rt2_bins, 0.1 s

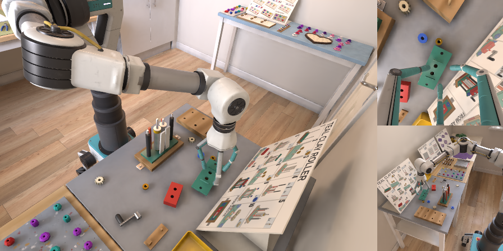R 688 -48 46, 8 0 -100, 99 9 8, 61, tips 0 -37 200, 31 18 199, -31 18 200. Base. Camera 835 -450 637, -41 60 -69, 76 64 10

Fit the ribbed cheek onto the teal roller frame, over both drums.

0 127 126 128 128 133 133 122 128 124 128 132 130 128 124 130 128 128 128 128
